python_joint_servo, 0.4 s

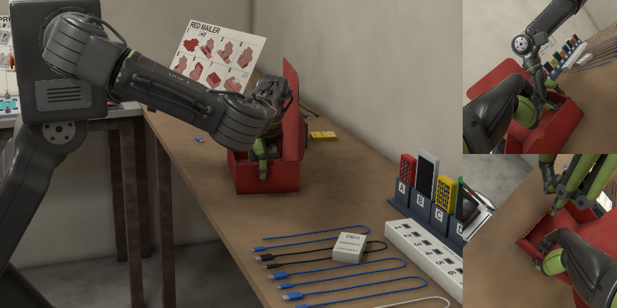R joints 63 21 -78 84 73 -73 -28, 459 -36 844, -1 -33 -94, 4 94 -34, 8, tips 17 34 124, 22 58 124, 5 56 125, -10 43 56, -22 42 51. L joints 17 42 -51 129 2 -36 36, 413 32 925, 46 -35 -81, -59 56 -58, 0, tips 21 -44 80, 17 -48 124, 6 -44 75, -10 -40 66, -22 -39 59. Torso joints 457. Base. Camera -50 -1480 1471, 27 90 -35, 96 -29 -1
right.servo_j([1.092, 0.374, -1.363, 1.472, 1.265, -1.273, -0.493])
right.gripper.move(0.008)
right.move_thumb(0.017, 0.034, 0.124)
right.move_index(0.022, 0.058, 0.124)
right.move_middle(0.005, 0.056, 0.125)
right.move_ring(-0.010, 0.043, 0.056)
right.move_little(-0.022, 0.042, 0.051)
left.servo_j([0.294, 0.733, -0.897, 2.247, 0.029, -0.637, 0.628])
left.gripper.move(0.000)
left.move_thumb(0.021, -0.044, 0.080)
left.move_index(0.017, -0.048, 0.124)
left.move_middle(0.006, -0.044, 0.075)
left.move_ring(-0.010, -0.040, 0.066)
left.move_little(-0.022, -0.039, 0.059)
torso.move(0.457)
base.move(0.000, 0.000, 0.000)

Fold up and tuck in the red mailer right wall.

right.servo_j([1.092, 0.369, -1.368, 1.466, 1.264, -1.277, -0.497])
right.gripper.move(0.006)
right.move_thumb(0.017, 0.036, 0.123)
right.move_index(0.021, 0.059, 0.124)
right.move_ring(-0.010, 0.044, 0.056)
left.servo_j([0.119, 0.599, -0.674, 2.242, 0.240, -0.652, 0.273])
left.move_thumb(0.021, -0.045, 0.080)
left.move_middle(0.006, -0.043, 0.074)
